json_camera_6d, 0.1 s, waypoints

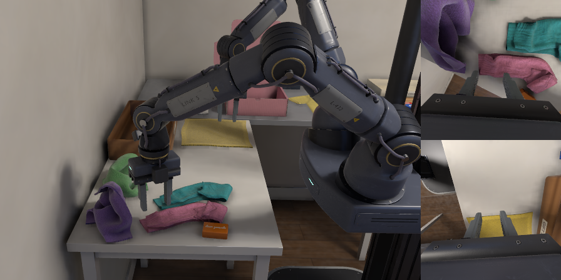R 54 -73 1252, -4 91 42, -100 -4 -1, 36. L -131 149 932, -3 91 42, 88 -17 44, 49. Base. Camera 1371, 3 -91 -42
{"right": {"position": [0.054, -0.073, 1.252], "rotation": [-0.008, 0.423, -0.906, -0.999, -0.038, -0.009], "gripper": 0.036}, "left": {"position": [-0.131, 0.149, 0.932], "rotation": [-0.468, -0.385, 0.795, 0.883, -0.171, 0.437], "gripper": 0.049}, "base": [0.000, 0.000, 0.000]}

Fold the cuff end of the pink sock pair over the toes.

{"right": {"position": [0.055, -0.082, 1.269], "rotation": [0.001, 0.425, -0.905, -0.999, -0.034, -0.017], "gripper": 0.036}, "left": {"position": [-0.134, 0.156, 0.941], "rotation": [-0.464, -0.386, 0.797, 0.885, -0.169, 0.433], "gripper": 0.049}, "base": [0.000, 0.000, 0.000]}
